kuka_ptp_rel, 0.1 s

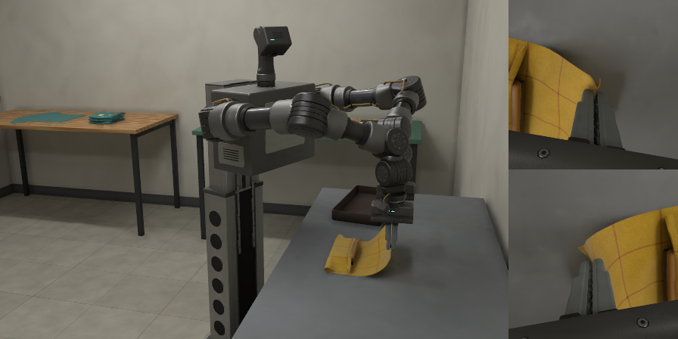R joints 102 9 -121 76 -64 18 43, 605 -132 892, 1 0 -100, -91 -41 -1, 2. L joints 100 4 -112 91 -69 10 111, 521 50 893, 1 0 -100, 91 42 1, 2. Torso joints 713. Base. Camera 1252 -1425 1487, -64 72 -26, 75 66 -2

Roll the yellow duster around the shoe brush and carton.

R: PTP_REL {A1 1.51, A2 2.52, A3 1.20, A4 5.49, A5 -0.66, A6 -1.27, A7 2.50}
R: GRIP(0.0)
L: PTP_REL {A1 2.26, A2 -0.85, A3 -0.17, A4 3.67, A5 0.85, A6 0.52, A7 4.30}
L: GRIP(0.2)
